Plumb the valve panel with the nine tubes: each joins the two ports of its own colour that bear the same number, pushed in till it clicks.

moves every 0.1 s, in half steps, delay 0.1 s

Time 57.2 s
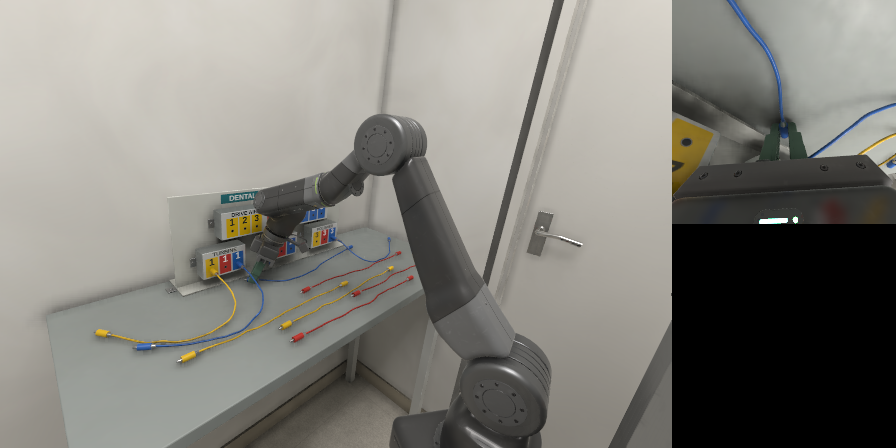C518 R448609443459591493516500401011e526505386

R533446510500516500500
R537456518500524500500
R539472525500532500500
R538486532500534500500
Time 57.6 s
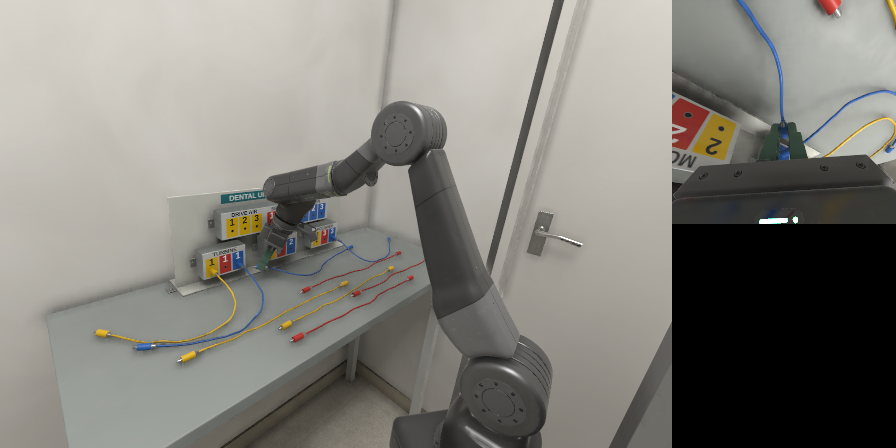C518 R456599446458591499502500400011e533500383

R536492535500534500500
R537496537503536500500
R538496535503536500500
R537496534500534500500
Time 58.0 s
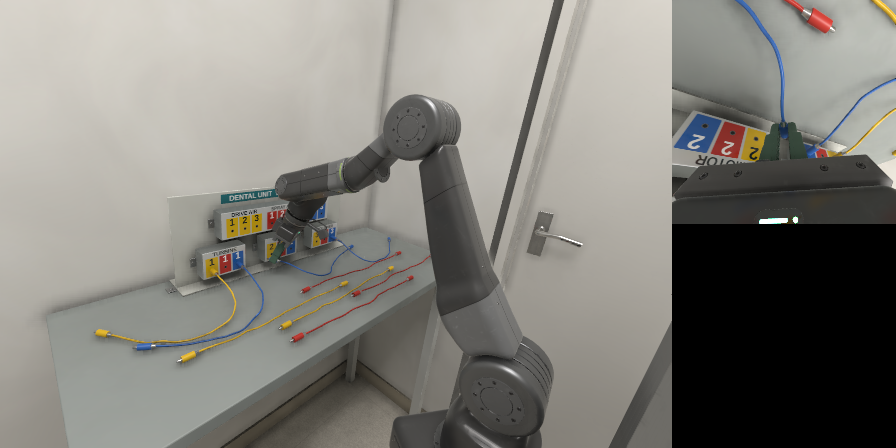C518 R463598454459591511475500403011e537498382

R537496534500534500500
R537498534500536500500
R537496534500536500500
R536496535500534500500
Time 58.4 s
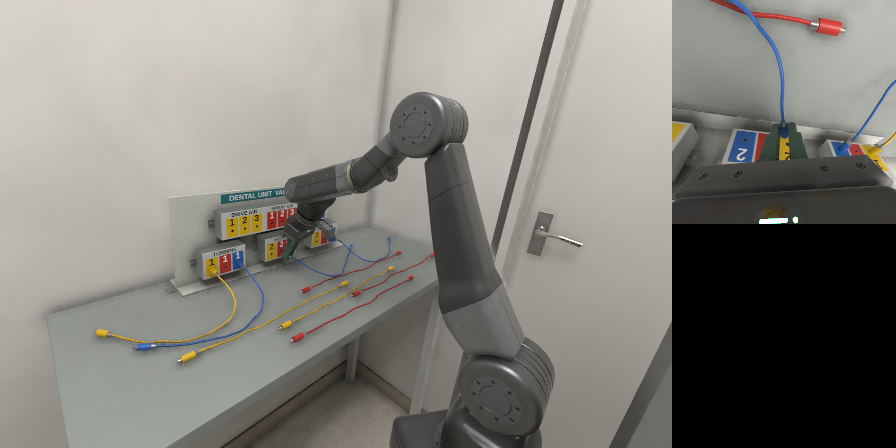C518 R471597461464591521450500413011e539498383

R534498534500532500500
R527502533501530498500
R512504529503520500500
R501506524502512501500
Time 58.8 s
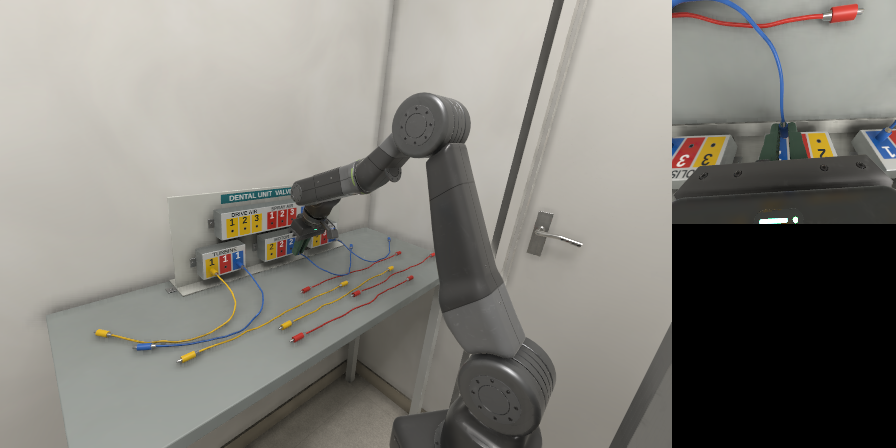C518 R477597469470591529431500427011e539498385

R496506515
R495506509
R497502503
hold
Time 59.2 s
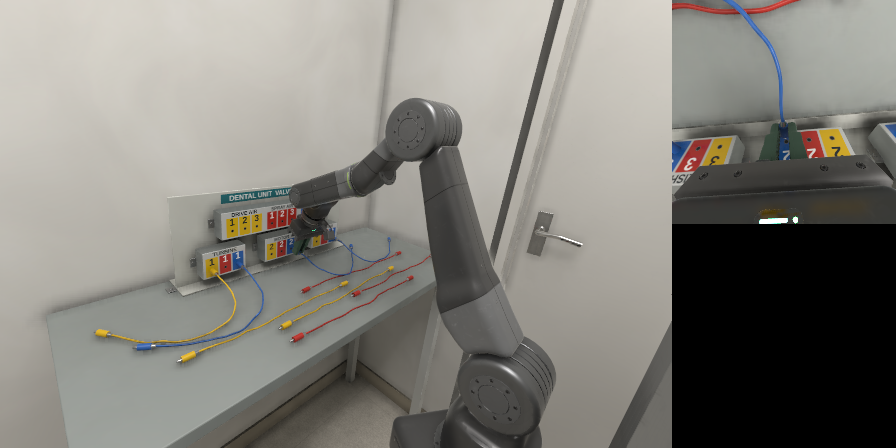C518 R476599472470591530429500430011e537500387

hold
hold
hold
R496496502
R489496507
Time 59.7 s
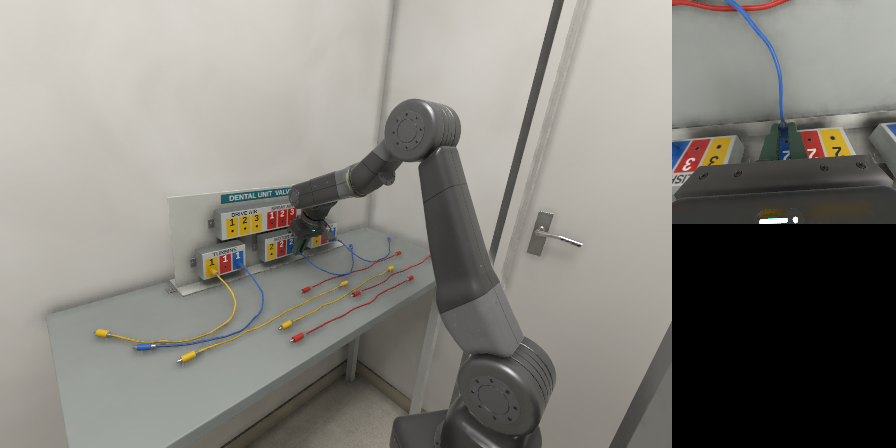C518 R476599472470591530429500430011e537500387

R489496509
R489498509
R487496512502500501500
R483498517505500504500
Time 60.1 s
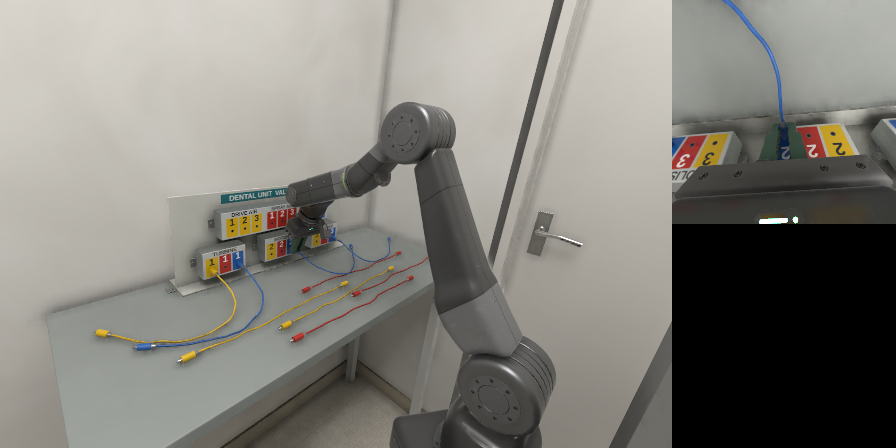C518 R474599474471591529429500430011e535502389

R477498525508500506500
R473498529509500508500
R475496526
R478496523
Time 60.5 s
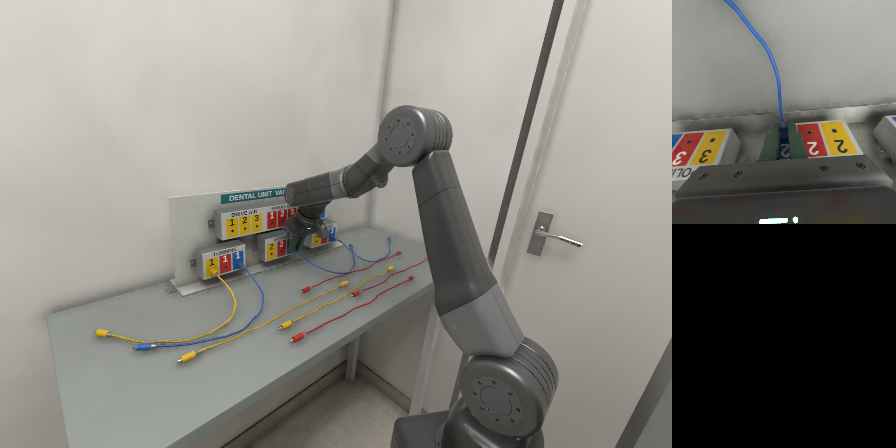C518 R472599475471591530429500430011e534503390

R486496514505500507500
R495496506505500504500
R500496500503500503500
R504496495502500501500
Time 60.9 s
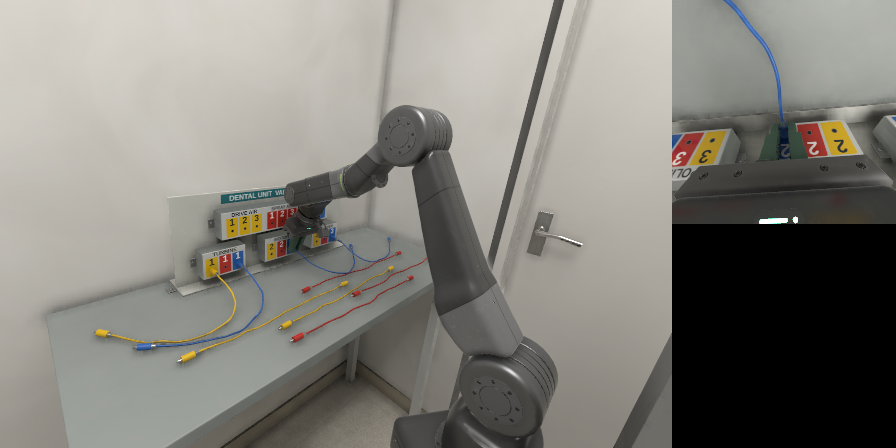C518 R472599475471591530429500430011e534502389

R504496495
hold
hold
R504496495500500500513
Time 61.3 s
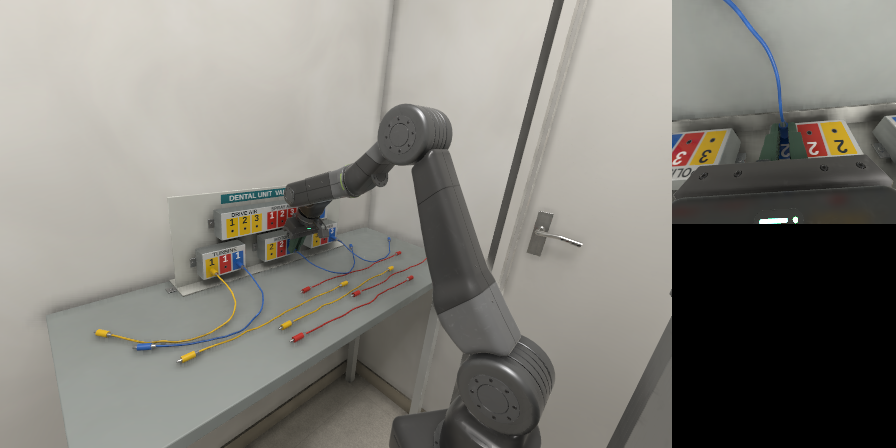C518 R472599475470591530429500430011e535502389

hold
hold
hold
R504496495
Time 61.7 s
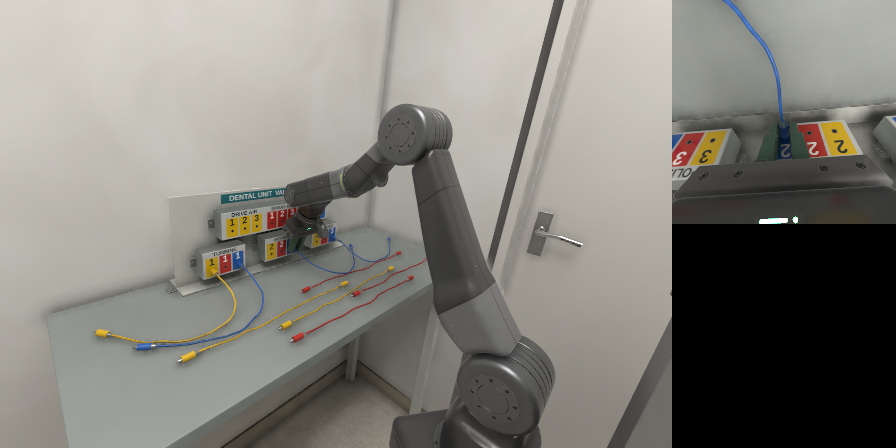C518 R473599475470591530429500430024e535502389

hold
R501496498
R505488497
R509478492500502500500
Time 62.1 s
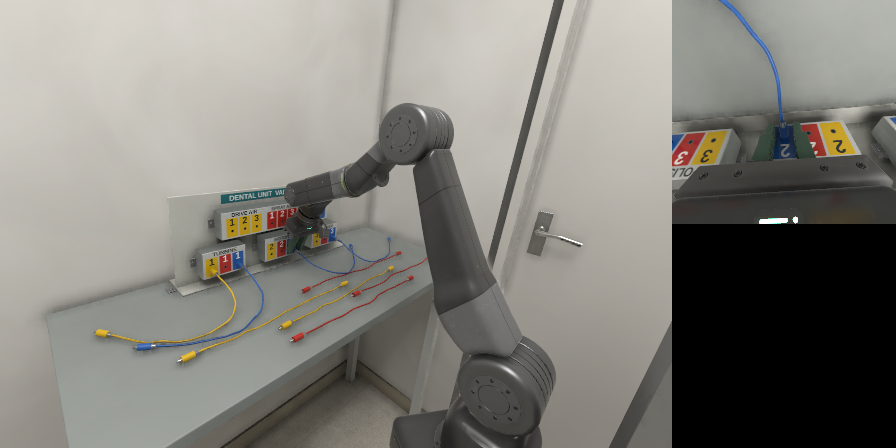C518 R473598475470591530429500430024e535501388

R517470486500506500500
R524474478500512500503
R533484470500522500500
R540496465500530500500
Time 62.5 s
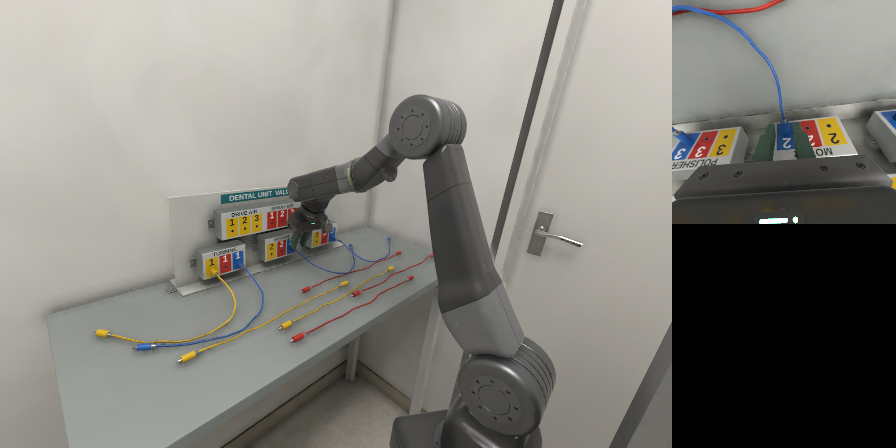C518 R478593470474591533422500437027e539497383

R544502464500536500500
R547506463500538500500
R546508461500538500500
R546506461500538500500
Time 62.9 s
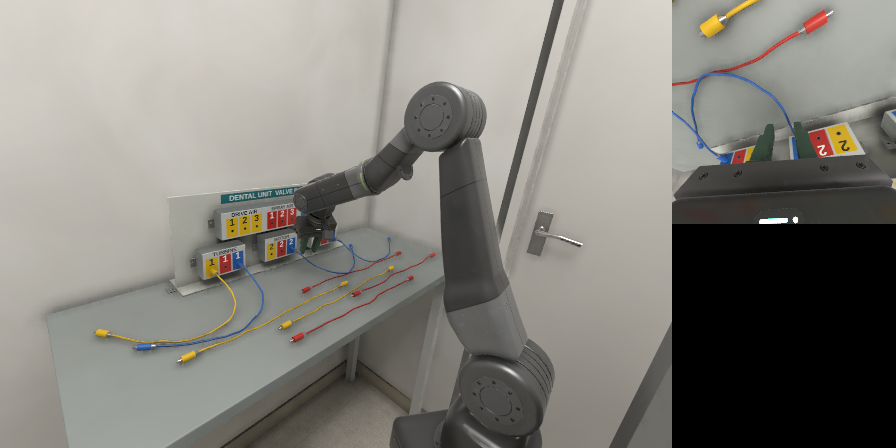C518 R487594462484591539408500461027e544493376

R546506461500538500500
R546508461500538500500
R548508462500538500500
R547508463500538500500
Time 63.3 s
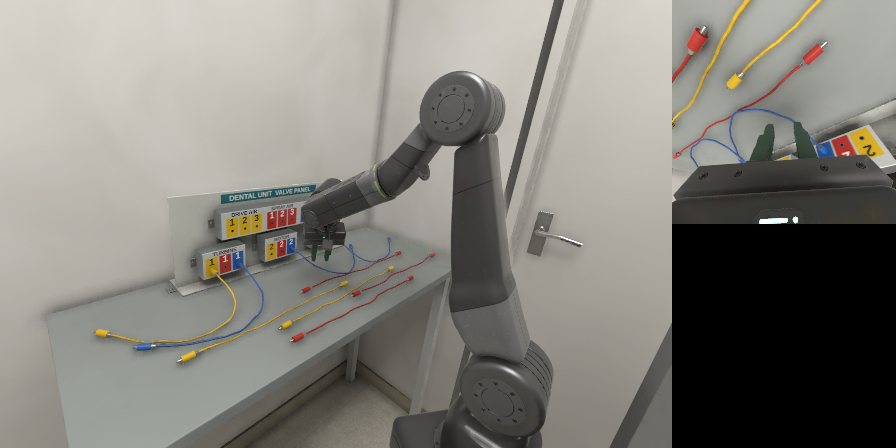C518 R497596454495591542401500489027e547491371

R545506462500538500500
R546508461500538500500
R546508461500538500500
R543510468500534500500
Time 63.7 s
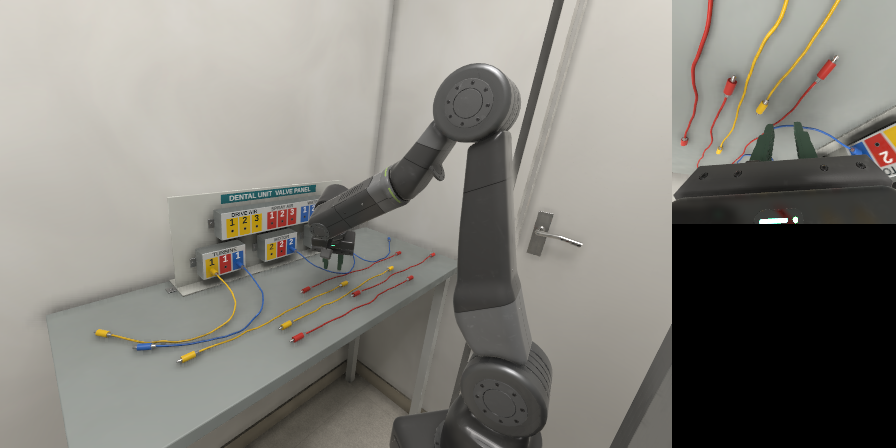C518 R507598446507590542402500517027e550489366

R535516477500528500500
R525520489499520502500
R515518497
R509512502
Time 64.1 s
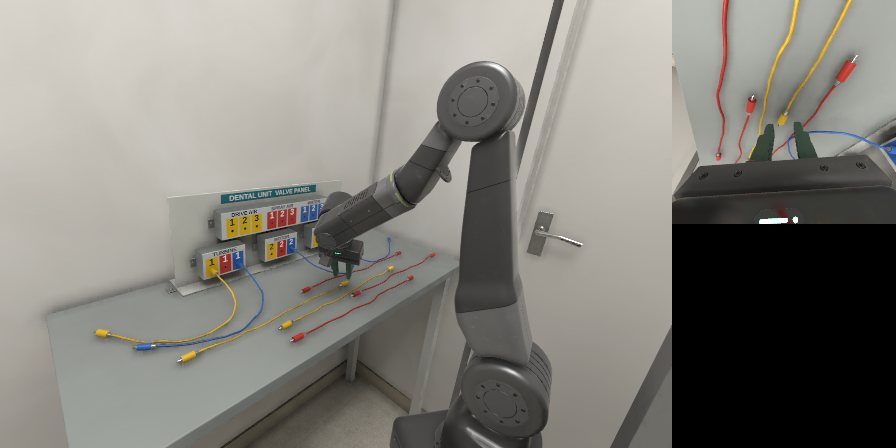C518 R512602443513591540405499532027e550489367

R503506500500502500500
hold
hold
hold
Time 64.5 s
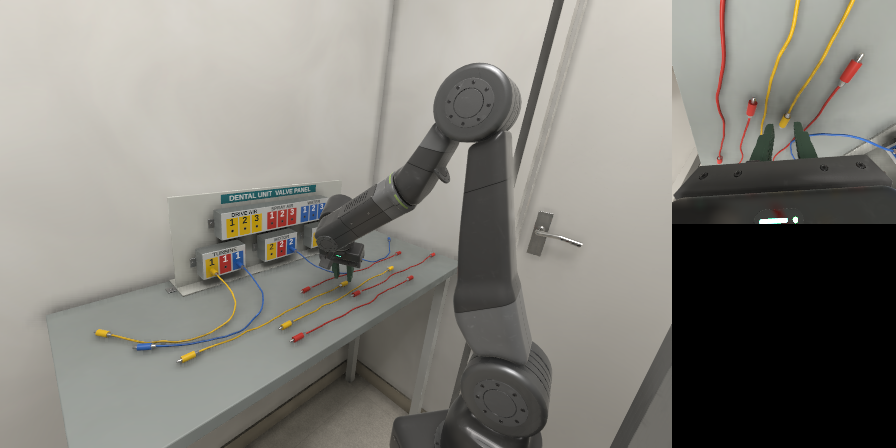C518 R513603443514591540406500533027e550489367

R502508504
R504520508
R504528511
R504528511
R505524510
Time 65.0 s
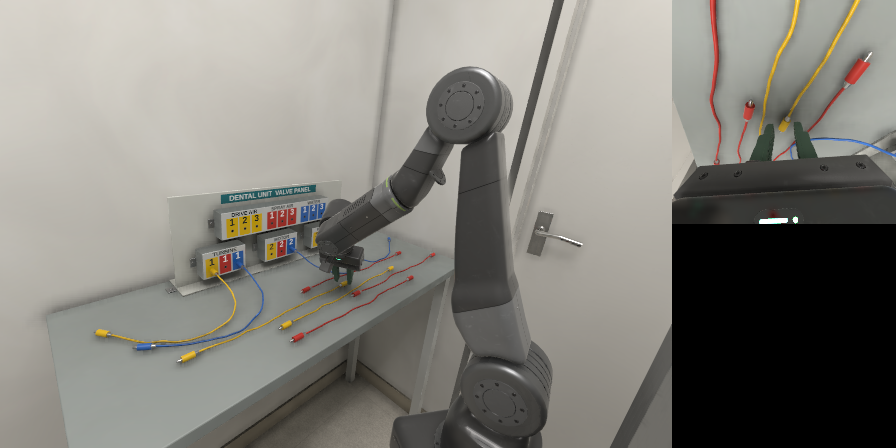C518 R513608445514591540406500533027e546491371

R505516507
R503508503
hold
R502502501500498500473
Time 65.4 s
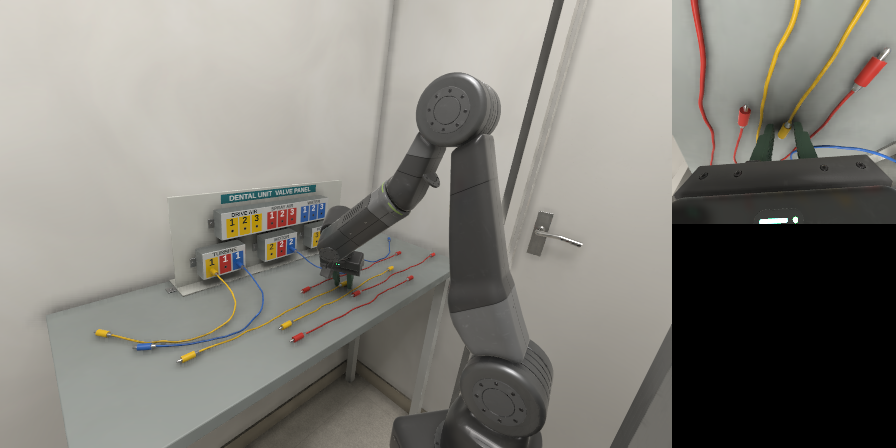C518 R513610446514591540406500533027e545492372

hold
R502502501500500500500
hold
hold
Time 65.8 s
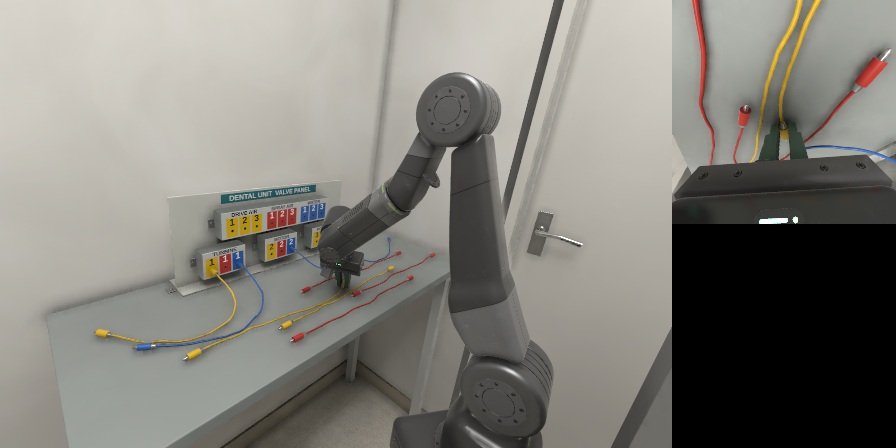C518 R514610446514591540405500533012e545492372

hold
hold
R500494497
R498486493
R495472488500498500500
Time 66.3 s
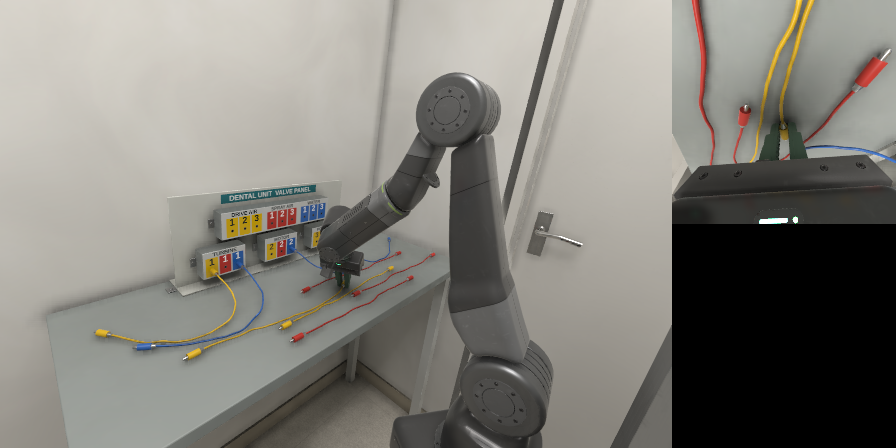C518 R513610446514591540405500532011e546492371

R490464487500494500500
R477466493500486500500
R466474500500478500500
R457482508500470500500
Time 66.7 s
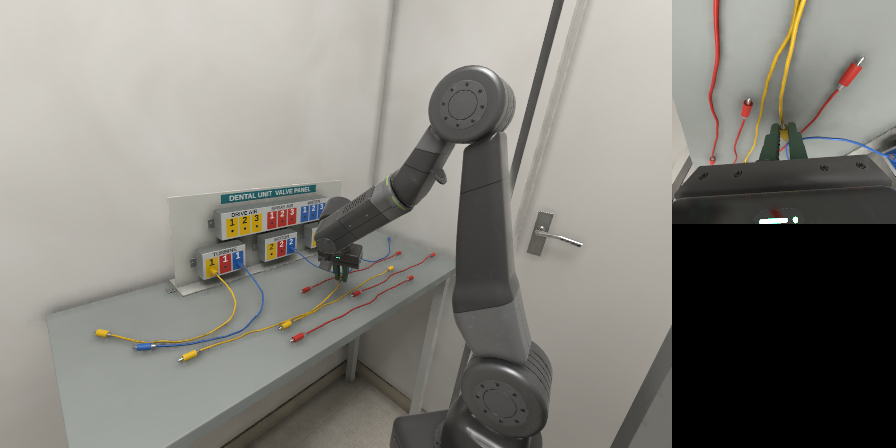C518 R509603444511591541403500525011e548490368

R451488511500466500500
R450492513500464500500
R449492514500464503500
R449492514500464503500
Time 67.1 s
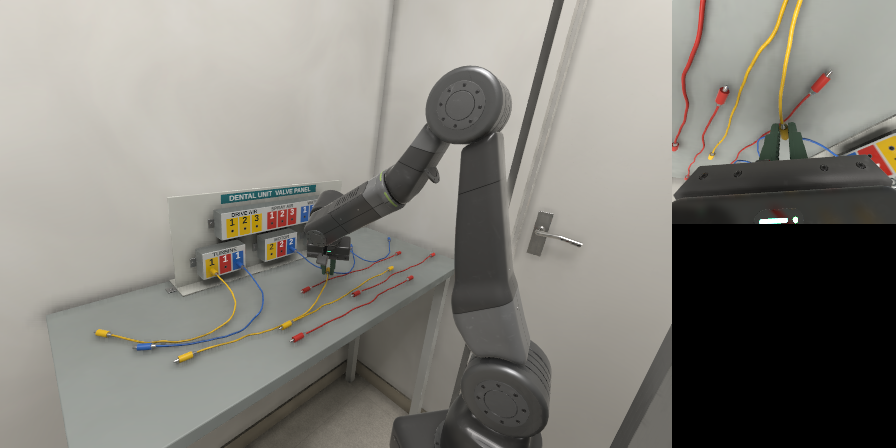C518 R498601447500591542400500499011e546491369

R449492514500462500500
R449492514500462500500
R449492514500464500500
R450492513500464500500
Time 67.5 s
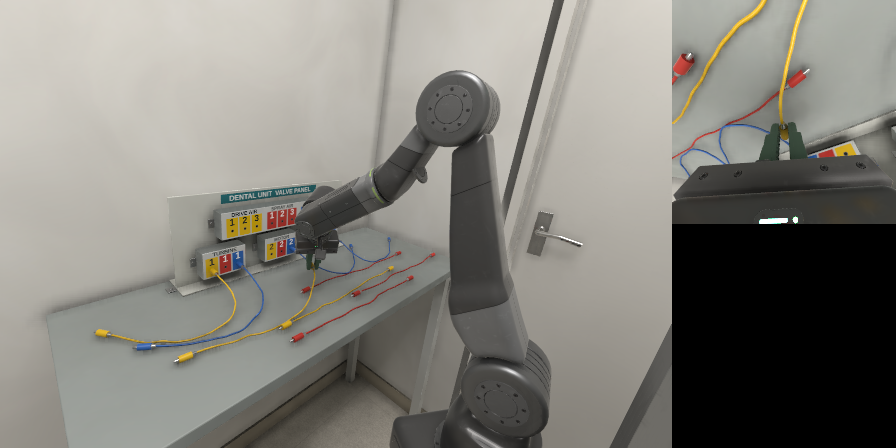C518 R487599450488591540404500471011e543492371

R450492513500464500500
R450494513502464501500
R449494514500464503500
R452492514499466502500
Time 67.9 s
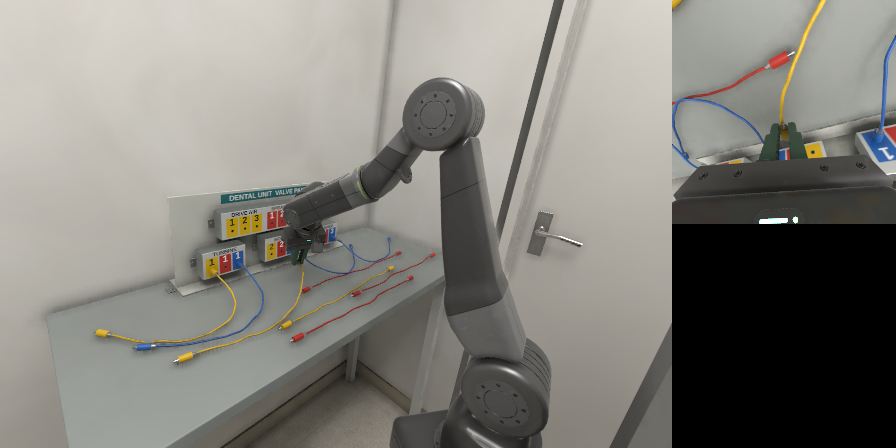C518 R475598453477591536415500447011e539495375

R456496515500468500500
R462500517500478500500
R472506518500488500500
R483506514500494500500
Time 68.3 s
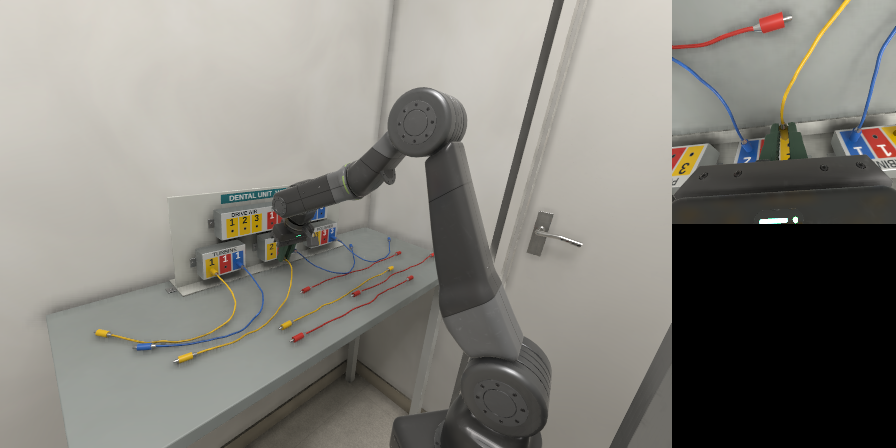C518 R465598457471591530428500431011e534498379

R491504508
R497500503
hold
hold
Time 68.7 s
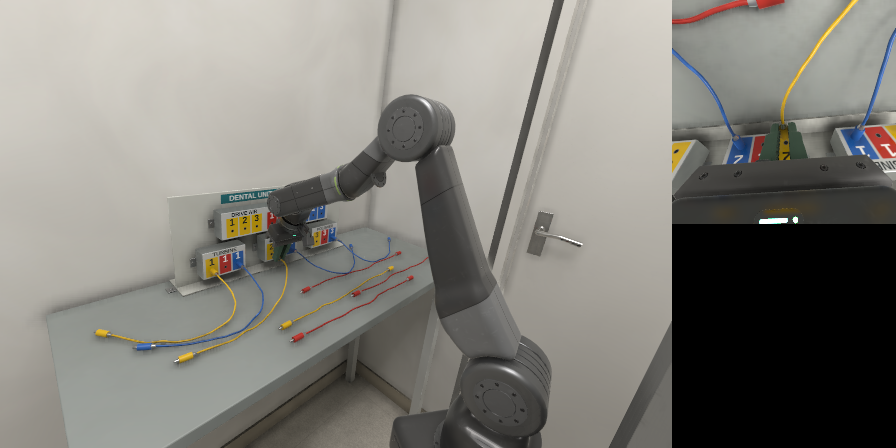C518 R463599459470591530429500430011e533499380

R497498503
R491498508
R489498509
R491498511
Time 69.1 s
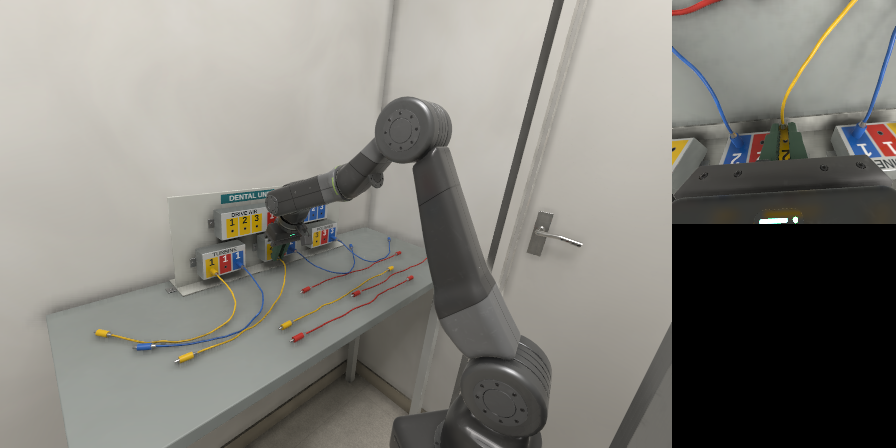C518 R462599460471591529429500430011e531500382

R488498514503500503500
R480498520506500505500
R475498526508500506500
R470498532508500509500
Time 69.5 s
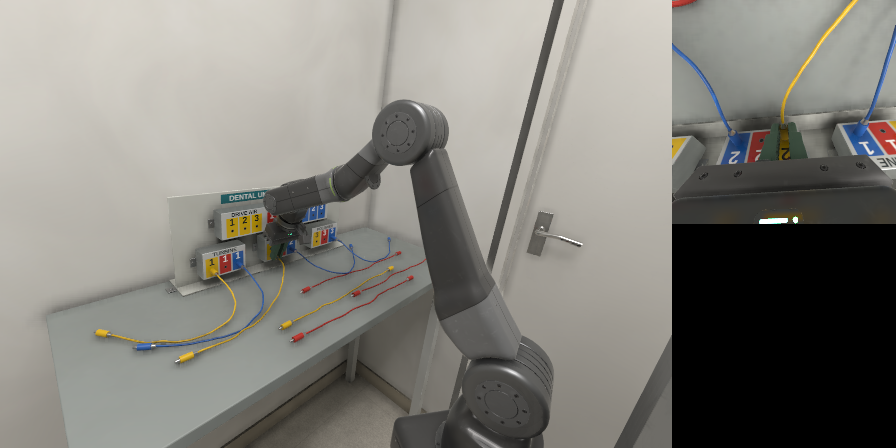C518 R461599461471591530429500430012e530502383

R470498532
R477496525
R488496514506500505500
R496496505505500504500
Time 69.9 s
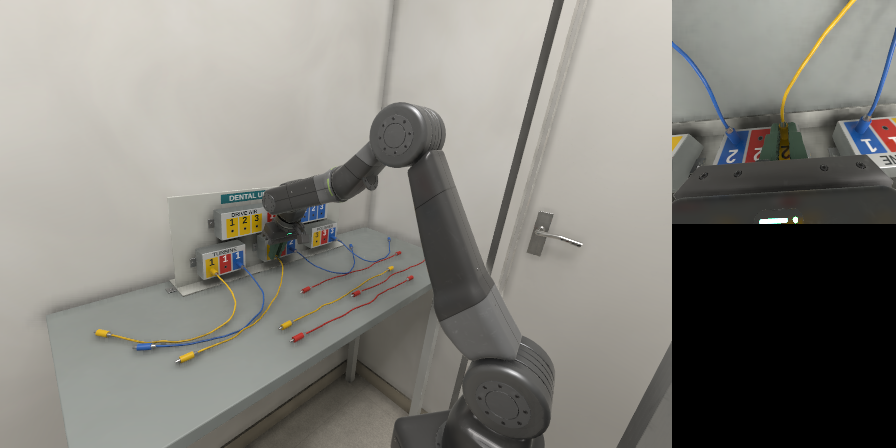C518 R460599462470591529429499430011e529502383

R501496498503500503500
R505496497502500501500
R507496495
hold
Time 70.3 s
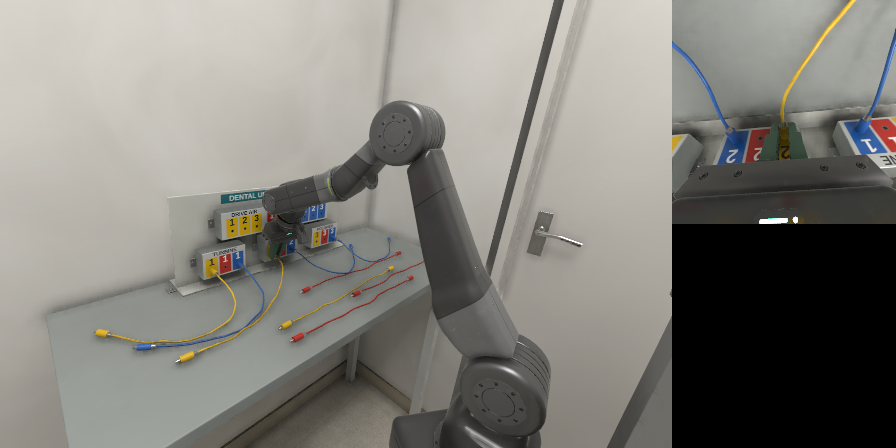C518 R460599462470591530429500430011e530501383

hold
R505496497500500500510
R507496495500500500507
hold
R507496495
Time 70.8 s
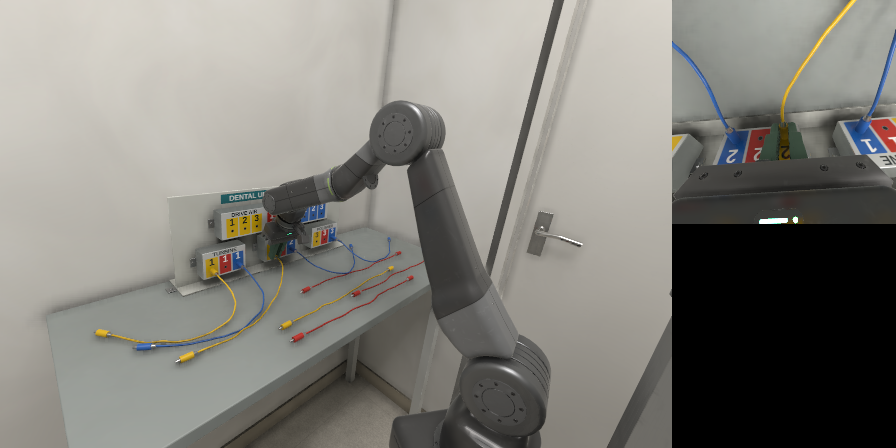C518 R460599462470591530429500430011e530501383

hold
hold
hold
R500500500
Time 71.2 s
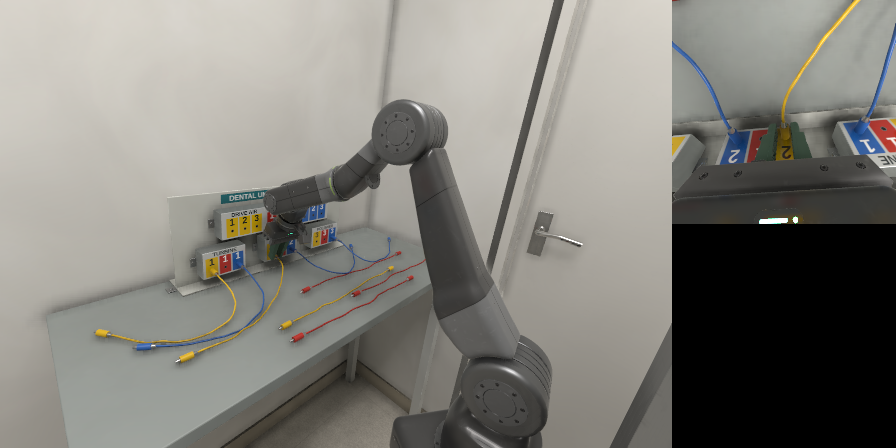C518 R460599462470591530429500430018e530501382

R499498502
R499498502
hold
hold
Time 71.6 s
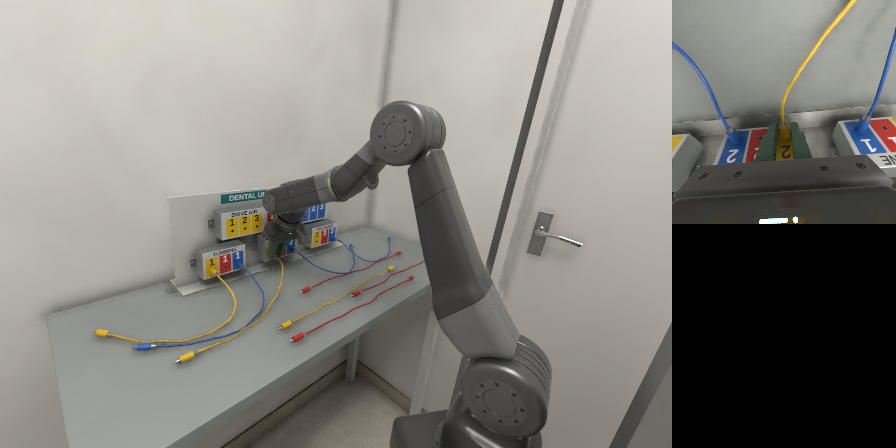C518 R460599462470591530429500430018e530501383

R503498500500500500482
hold
hold
hold
hold
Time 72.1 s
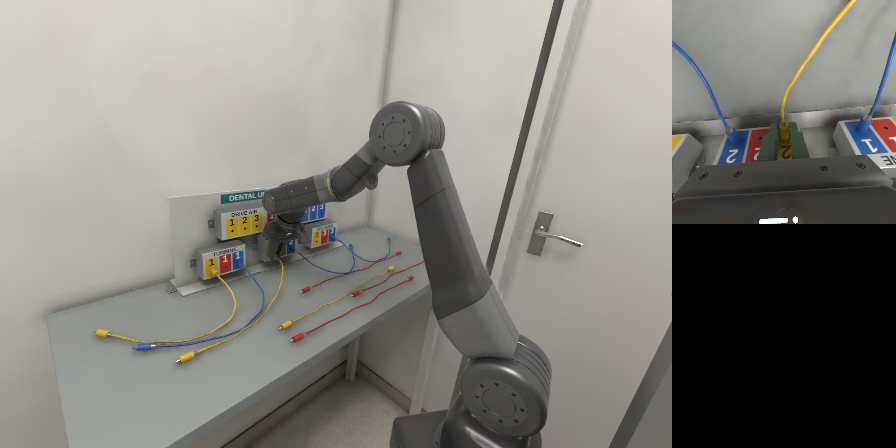C518 R460599462470591529429500430012e530502383

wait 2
R500494500502500501500
R497492503
R494492508503500503500
R487492515506500505500
R480492520508500506500
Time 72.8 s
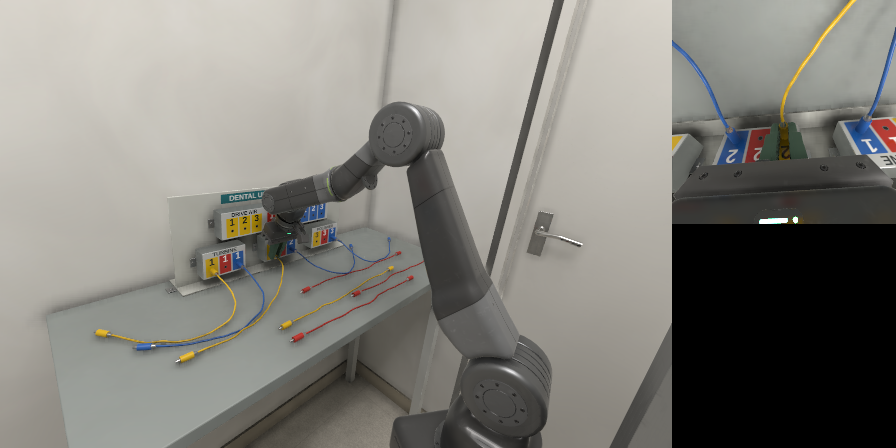C518 R460599462471591529429500430011e529502383

R477492525509500508500
R474492528
R473492529509500511500
R473492529
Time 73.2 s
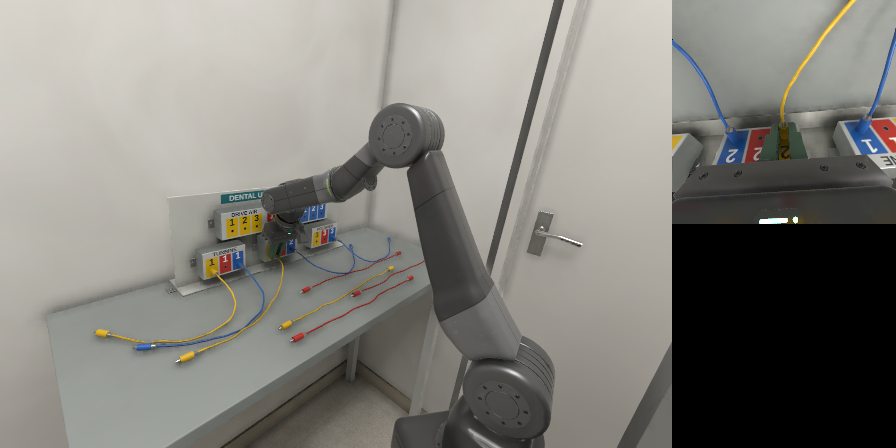C518 R459599462471591529429500430012e529503384

R497504503500500500500 B500500500
hold
R497504503
hold
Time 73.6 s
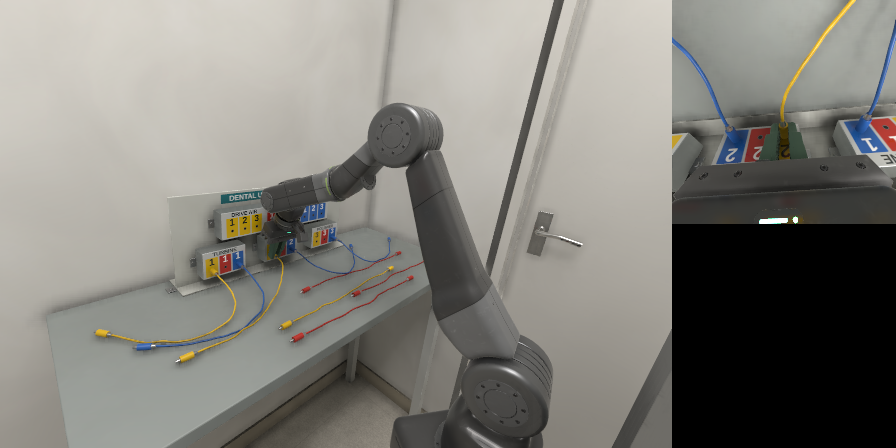C518 R459599462472592529429500430011e529502384

hold
hold
R499502502
R499502502500500500510
R500502500500500500507
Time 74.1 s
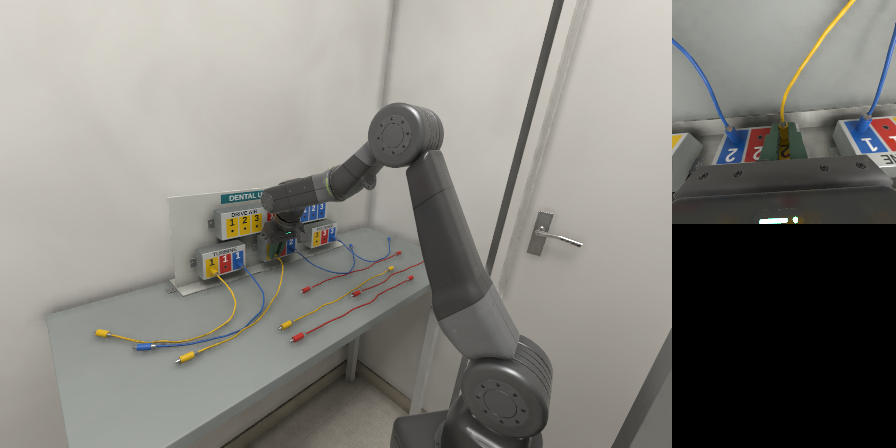C518 R459599462472592529429500430011e529502383

hold
hold
R504498498502500501500
R505498497503500503500
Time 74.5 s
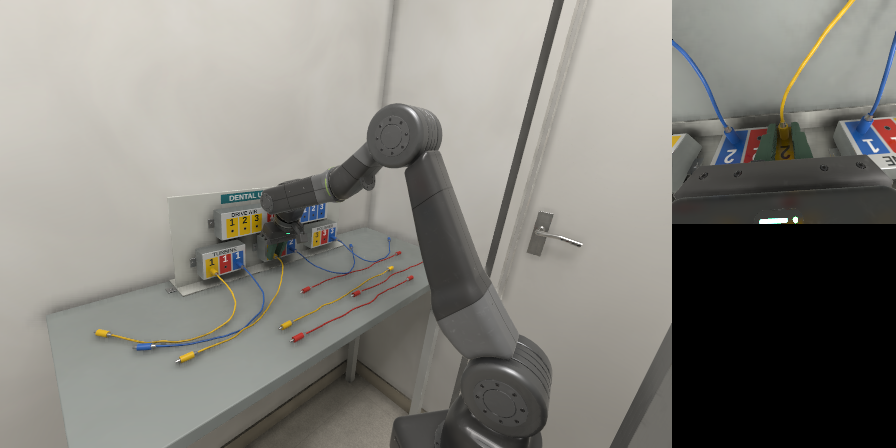C518 R459600463471591529429500430018e529502383

R504498495503500503500
R503498497
hold
R503498500500500500482
hold
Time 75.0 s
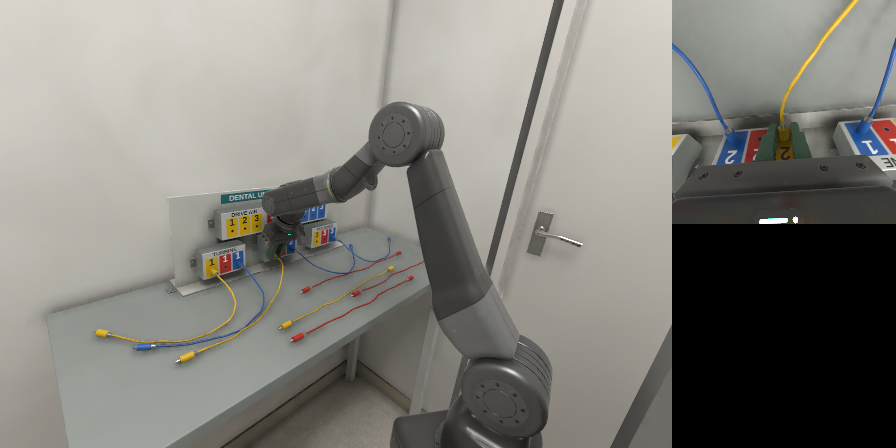C518 R459600462471591530429500430018e529502383

hold
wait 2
R501496498
R499496502502500501500
R494496508503500503500
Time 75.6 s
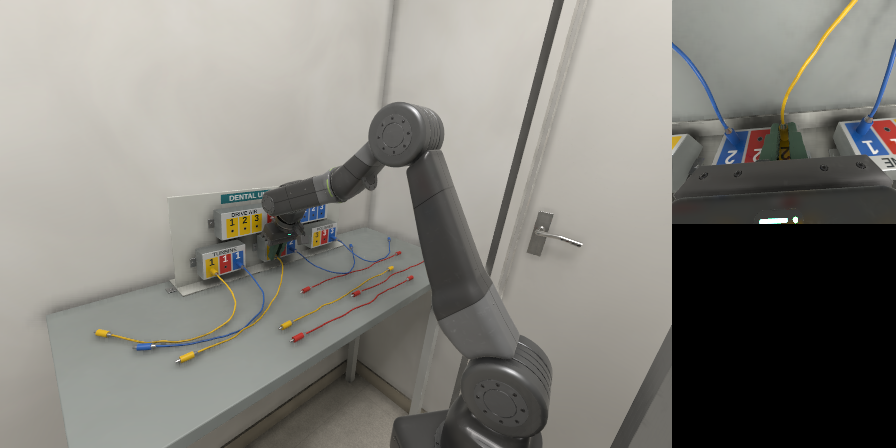C518 R459600462471591530429500430011e529502383

R488496514503500505500
R482496519505500507500
R477496525508500506500
R474496528509500508500
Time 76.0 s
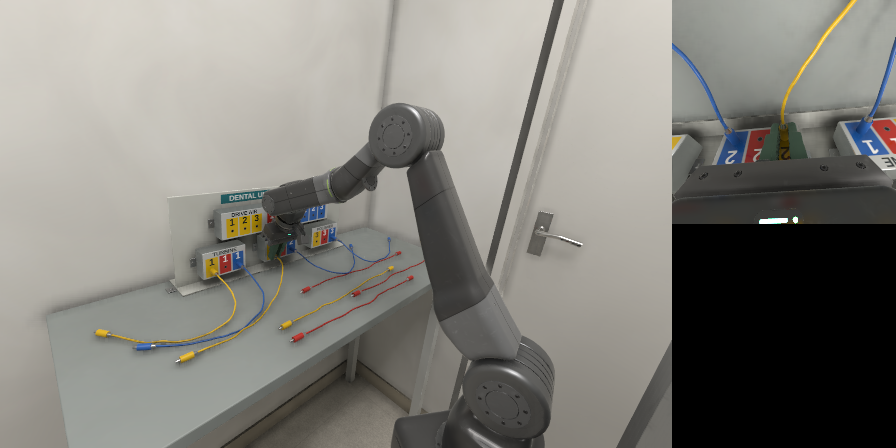C518 R459600462471591530429500430011e529503384

R471496531
hold
hold
R477496525508500509500
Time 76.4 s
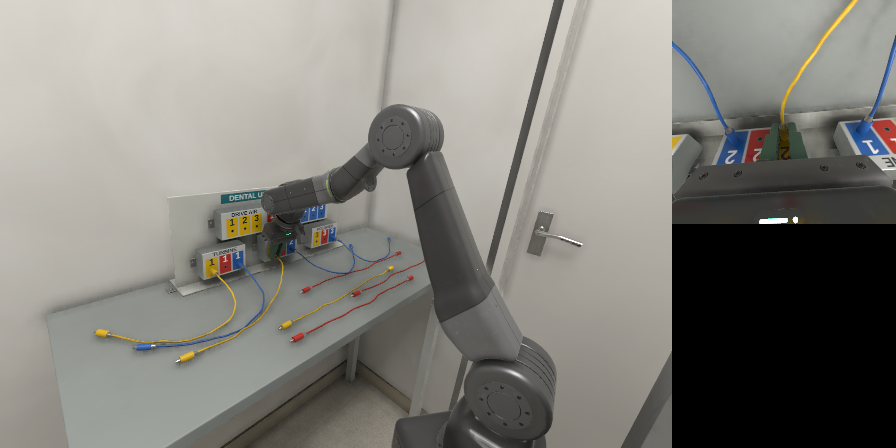C518 R459600462471591529429500430011e528503384

R484496516508500506500
R492496509506500505500
R499496502505500504500
R500496500503500503500
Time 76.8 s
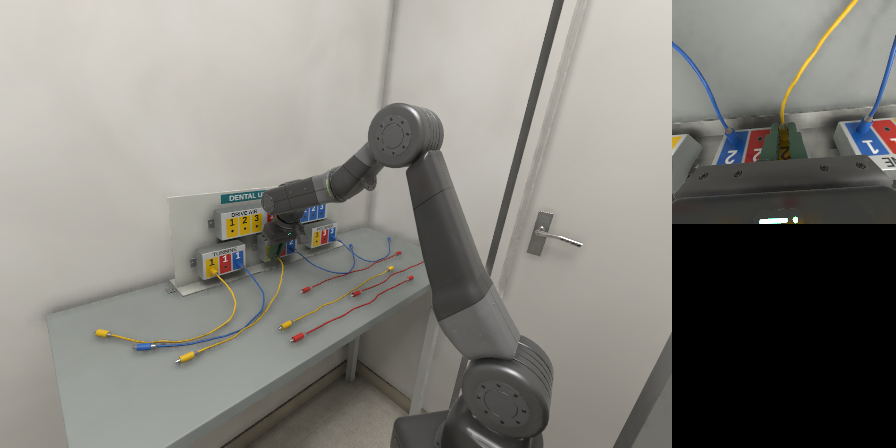C518 R459600462471591529429500430011e529502383

hold
hold
R499496502502500501513
hold
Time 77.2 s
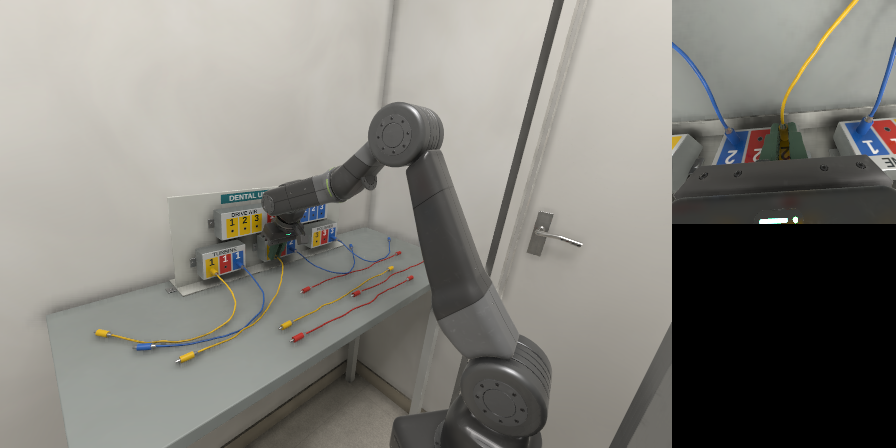C518 R459600462471591530429500430011e529502383

hold
hold
hold
hold
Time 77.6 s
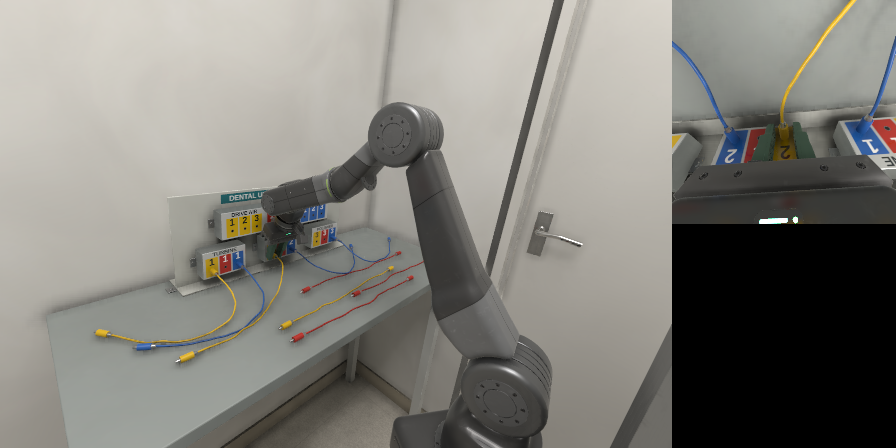C518 R459600462471591530429500430024e529502383

R504496498
R505490497
R508482494
R512472489502496501500
R517470486502492501503
